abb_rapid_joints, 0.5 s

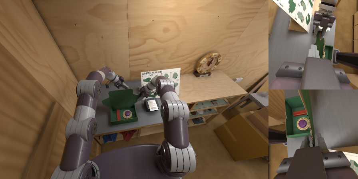R joints 12 60 28 46 -138 -62 52, 566 -159 1051, -1 60 -80, 100 1 0, 31. L joints -12 72 -15 62 -138 -62 80, 602 -62 1175, -3 -60 -80, -100 2 2, 0. Torso joints 925. Base. Camera 23 -16 1799, 65 -13 -75, -19 -98 0
T_ROB_R: MoveAbsJ [11.6,60.3,28.2,46.2,-138.3,-61.8,52.0], vmax, fine, tool0;
T_ROB_R: g_MoveTo 30.9;
T_ROB_L: MoveAbsJ [-12.1,72.1,-15.4,61.9,-137.8,-61.9,80.5], vmax, fine, tool0;
T_ROB_L: g_MoveTo 0.0;
Set_torso [925.1];
Set_base [0.0,0.0,0.0];

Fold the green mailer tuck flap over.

T_ROB_R: MoveAbsJ [11.0,60.8,28.5,46.0,-137.6,-60.7,51.5], vmax, fine, tool0;
T_ROB_R: g_MoveTo 0.0;
T_ROB_L: MoveAbsJ [-13.5,73.0,-15.3,60.3,-137.7,-61.5,82.0], vmax, fine, tool0;
T_ROB_L: g_MoveTo 3.2;
Set_base [0.1,-0.1,0.0];
